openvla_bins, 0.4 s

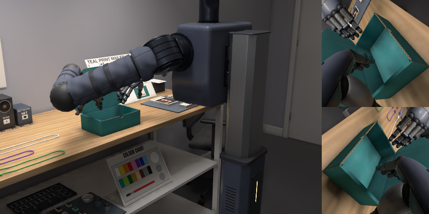R -144 -40 1735, -26 84 47, -64 21 -73, 96, tips 15 -12 123, 21 106 124, 4 107 126, -13 106 122, -28 103 103. L -315 13 1558, -23 84 49, -70 20 -68, 96, tips 15 12 123, 21 -106 124, 4 -107 125, -12 -107 122, -28 -102 103. Base. Camera 1418, -1 -96 -28

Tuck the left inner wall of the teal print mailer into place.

113 154 138 151 124 154 255 128 123 125 128 134 125 128 132 125 128 134 125 128 133 125 141 151 130 101 139 103 242 128 121 129 128 136 129 128 135 128 128 136 128 128 137 132 128 128 128
